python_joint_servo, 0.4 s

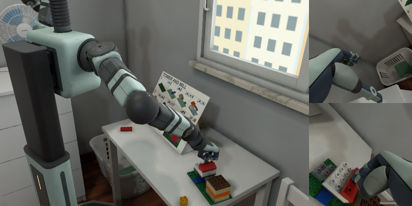R joints 109 116 32 110 11 26 -89, 296 -512 98, 4 0 -100, 89 -45 4, 0, tips 18 36 68, 16 32 101, 5 37 62, -8 34 56. L joints 157 -10 -96 140 -73 -26 -46, 273 392 466, 0 0 -100, -100 0 0, 81, tips 13 10 103, 18 -89 104, 3 -90 105, -11 -90 102. Torso joints 800. Base. Camera -512 -960 792, 67 60 -43, 67 -75 -1
right.servo_j([1.896, 2.022, 0.563, 1.917, 0.187, 0.459, -1.553])
right.gripper.move(0.000)
right.move_thumb(0.018, 0.036, 0.068)
right.move_index(0.016, 0.032, 0.101)
right.move_middle(0.005, 0.037, 0.062)
right.move_ring(-0.008, 0.034, 0.056)
left.servo_j([2.732, -0.173, -1.674, 2.442, -1.277, -0.462, -0.794])
left.gripper.move(0.081)
left.move_thumb(0.013, 0.010, 0.103)
left.move_index(0.018, -0.089, 0.104)
left.move_middle(0.003, -0.090, 0.105)
left.move_ring(-0.011, -0.090, 0.102)
torso.move(0.800)
base.move(0.000, 0.000, 0.000)

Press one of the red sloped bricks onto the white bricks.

right.servo_j([1.923, 2.006, 0.486, 1.873, 0.155, 0.441, -1.563])
right.move_thumb(0.019, 0.038, 0.068)
right.move_index(0.012, 0.057, 0.107)
right.move_ring(-0.008, 0.034, 0.055)
left.servo_j([2.731, -0.194, -1.672, 2.446, -1.280, -0.467, -0.779])
torso.move(0.798)
